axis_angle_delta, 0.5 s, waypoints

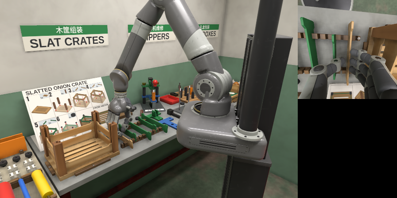R 485 -50 60, 3 6 -100, 51 86 7, 12, tips 0 -18 176, 30 17 178, 0 17 178, -30 16 178. Base. Camera 54 801 570, 29 -89 -34, -95 -31 0

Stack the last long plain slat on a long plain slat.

position: -0.1 0.0 -1.9; gripper: 1.2; thumb: 0.0 -0.1 -0.1; index: 0.0 0.0 0.0; middle: 0.0 0.0 0.0; ring: 0.0 0.0 0.0
base: 0.0 0.0 0.0
